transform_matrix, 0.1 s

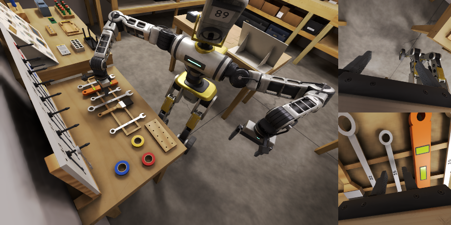R 375 -404 34, 1 -1 -100, -26 -97 0, 37. L 286 392 212, 0 0 -100, 0 -100 0, 110. Base. Camera 752 215 760, -56 -25 -79, -57 81 16
right matrix: 0.966 -0.257 0.011 0.375 -0.257 -0.966 -0.005 -0.404 0.012 0.002 -1.000 0.034; gripper: 0.037
left matrix: 1.000 0.001 0.000 0.286 0.001 -1.000 -0.001 0.392 0.000 0.001 -1.000 0.212; gripper: 0.110
base: 0.000 0.000 0.000

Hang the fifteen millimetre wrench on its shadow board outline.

right matrix: 0.966 -0.257 0.004 0.375 -0.257 -0.966 -0.003 -0.404 0.005 0.002 -1.000 0.020
